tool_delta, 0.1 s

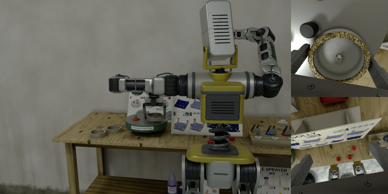R 449 212 1705, 0 100 1, 99 0 -17, 110. L 41 485 1656, 0 100 0, 98 0 -17, 110. Base. Camera 594, -1 21 98, 100 3 0

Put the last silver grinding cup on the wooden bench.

L500500499500500500460
